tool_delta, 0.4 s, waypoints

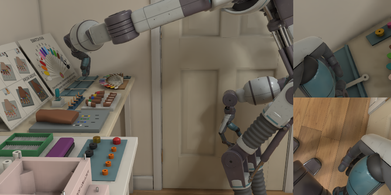R 483 758 1664, 58 77 -25, -72 63 29, 37, tips 21 29 153, 30 87 155, 6 87 154. L -344 387 1773, 0 100 4, 0 4 -100, 0, tips 24 -43 133, 27 -73 136, 8 -54 93. Base. Camera 1204, -1 28 96, 100 2 0

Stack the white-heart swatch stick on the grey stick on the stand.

R500500500500500500499t500500500i500500499m500500500 L498501509500499500501t500500500i500500500m500500500 B500500500
